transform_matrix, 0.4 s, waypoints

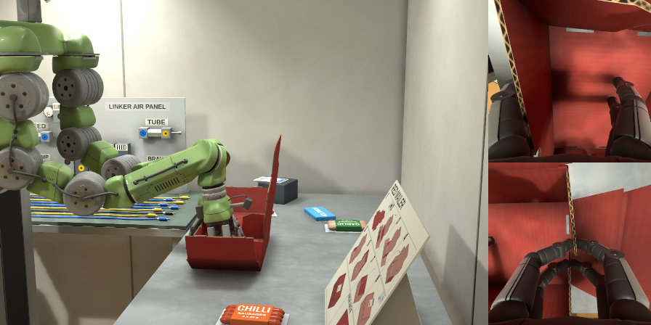R 550 -123 41, 17 -1 -98, -4 -100 0, 0, tips 19 0 143, 18 14 145, -18 7 143, -18 -7 143. L 503 50 13, 2 -1 -100, 100 -3 2, 126, tips 18 74 146, 18 -74 146, -18 -74 147, -18 74 147. Base. Camera 702 -1568 531, -7 98 -17, 100 7 -1
right matrix: 0.984 -0.043 0.175 0.550 -0.043 -0.999 -0.006 -0.123 0.175 -0.001 -0.985 0.041; gripper: 0.000; thumb: 0.019 0.000 0.143; index: 0.018 0.014 0.145; middle: -0.018 0.007 0.143; ring: -0.018 -0.007 0.143
left matrix: 0.025 1.000 0.018 0.503 1.000 -0.025 -0.006 0.050 -0.006 0.018 -1.000 0.013; gripper: 0.126; thumb: 0.018 0.074 0.146; index: 0.018 -0.074 0.146; middle: -0.018 -0.074 0.147; ring: -0.018 0.074 0.147
base: 0.000 0.000 0.000

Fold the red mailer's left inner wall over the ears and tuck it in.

right matrix: 0.985 -0.044 0.167 0.551 -0.044 -0.999 -0.006 -0.111 0.167 -0.001 -0.986 0.036; thumb: 0.018 0.009 0.138; index: 0.018 0.001 0.140; middle: -0.018 -0.002 0.139; ring: -0.018 0.002 0.139
left matrix: 0.029 0.999 -0.035 0.497 1.000 -0.029 0.001 0.051 -0.001 -0.035 -0.999 -0.005; gripper: 0.117; thumb: 0.018 0.069 0.148; index: 0.018 -0.072 0.148; middle: -0.018 -0.071 0.148; ring: -0.018 0.065 0.149
